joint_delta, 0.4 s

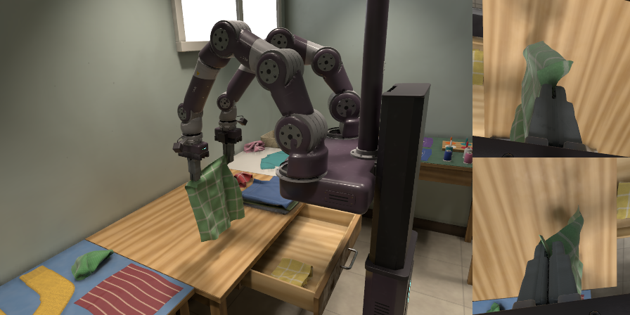R joints -22 24 28 89 -1 37 -68, 453 -36 1090, 5 0 -100, -100 -2 -5, 6. L joints -4 21 28 96 0 32 -86, 454 164 1091, 5 0 -100, 100 0 5, 2. Torso joints 864. Base. Camera -233 898 1485, 54 -78 -32, -83 -55 -7

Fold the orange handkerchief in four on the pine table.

R527600465381469493496495 L499601469375492491507498 B500500500
